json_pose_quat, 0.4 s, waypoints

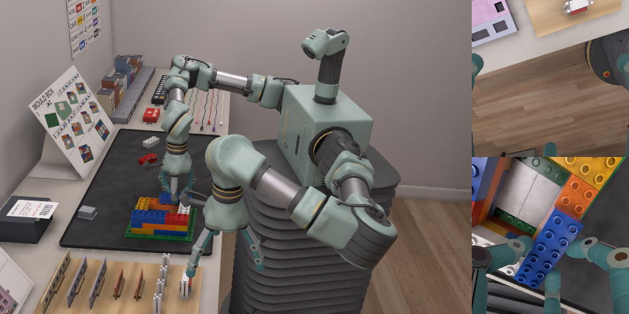R 445 -12 73, 1 3 -100, -22 -98 -3, 36, tips 0 -28 147, 20 15 145, -20 15 145. L 388 420 206, 0 0 -100, 0 -100 0, 142, tips 0 82 147, 71 -41 147, -71 -41 147. Base. Camera 556 1134 843, -21 -85 -48, -98 20 8
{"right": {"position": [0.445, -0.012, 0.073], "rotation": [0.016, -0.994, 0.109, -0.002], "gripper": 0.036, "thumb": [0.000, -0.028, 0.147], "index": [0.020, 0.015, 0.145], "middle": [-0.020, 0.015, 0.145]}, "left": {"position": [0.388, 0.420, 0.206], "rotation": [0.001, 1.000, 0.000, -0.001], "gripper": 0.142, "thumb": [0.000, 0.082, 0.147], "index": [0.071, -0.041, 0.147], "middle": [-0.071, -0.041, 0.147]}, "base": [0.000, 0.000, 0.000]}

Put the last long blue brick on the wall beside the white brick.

{"right": {"position": [0.445, -0.012, 0.071], "gripper": 0.041, "thumb": [0.000, -0.032, 0.147], "index": [0.023, 0.016, 0.145], "middle": [-0.023, 0.016, 0.145]}, "left": {"position": [0.387, 0.420, 0.206]}}
